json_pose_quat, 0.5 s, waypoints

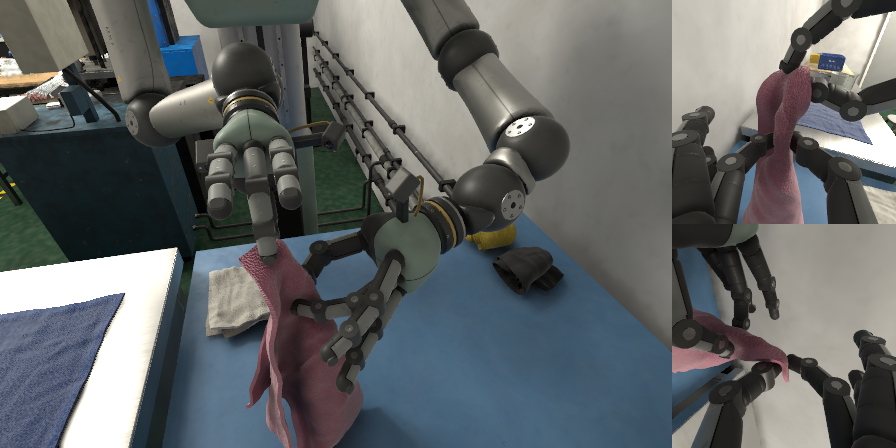R 676 -15 1179, 94 3 -35, 35 0 94, 0, tips 0 -9 145, 23 78 145, 0 8 148, -23 78 145. L 680 12 1113, 28 -95 -17, -96 -28 0, 1, tips 0 11 146, 23 -78 145, 0 -8 148, -23 -84 143. Base. Camera 904 4 1378, -77 14 -62, 19 98 -2
{"right": {"position": [0.676, -0.015, 1.179], "rotation": [0.395, 0.575, 0.588, 0.410], "gripper": 0.000, "thumb": [0.000, -0.009, 0.145], "index": [0.023, 0.078, 0.145], "middle": [0.000, 0.008, 0.148], "ring": [-0.023, 0.078, 0.145]}, "left": {"position": [0.680, 0.012, 1.113], "rotation": [0.386, 0.613, -0.459, 0.515], "gripper": 0.001, "thumb": [0.000, 0.011, 0.146], "index": [0.023, -0.078, 0.145], "middle": [0.000, -0.008, 0.148], "ring": [-0.023, -0.084, 0.143]}, "base": [0.000, 0.000, 0.000]}

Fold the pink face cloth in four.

{"right": {"position": [0.676, -0.014, 1.179], "rotation": [0.394, 0.575, 0.588, 0.410], "thumb": [0.000, 0.017, 0.130], "middle": [0.000, -0.031, 0.122], "ring": [-0.023, 0.077, 0.145]}, "left": {"position": [0.680, 0.013, 1.114], "gripper": 0.000, "thumb": [0.000, -0.015, 0.131], "middle": [0.000, 0.031, 0.122], "ring": [-0.023, -0.088, 0.140]}}
